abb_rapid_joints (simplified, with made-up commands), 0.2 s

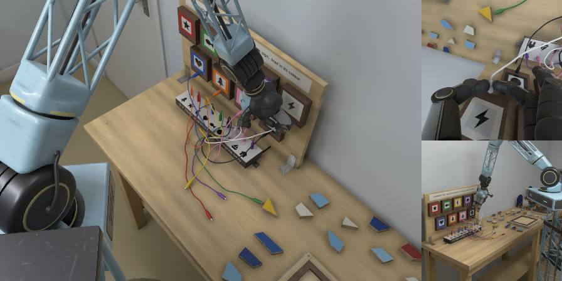R joints 39 44 -14 118 -79 9 -12, 412 -552 246, -3 -42 -91, 74 60 -30, 4, tips 0 -16 159, 30 93 177, 0 11 161, -30 93 177. Torso joints 822. Base. Camera -302 -284 1156, 60 -6 -80, -10 -99 0
MoveAbsJ [39.1,44.0,-13.5,117.6,-78.7,8.8,-11.8], v10, fine, tool0;
g_MoveTo 3.7;
Set_thumb [0.0,-15.7,158.6];
Set_index [30.3,92.9,176.8];
Set_middle [0.0,11.3,161.4];
Set_ring [-30.3,93.0,176.7];
Set_torso [821.9];
Set_base [0.0,0.0,0.0];

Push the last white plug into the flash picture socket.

MoveAbsJ [42.3,44.0,-9.9,116.2,-75.0,11.0,-15.8], v80, fine, tool0;
g_MoveTo 0.0;
Set_thumb [0.0,-5.7,151.7];
Set_index [30.3,94.0,177.0];
Set_middle [0.0,-4.7,151.3];
Set_ring [-30.3,93.5,176.4];
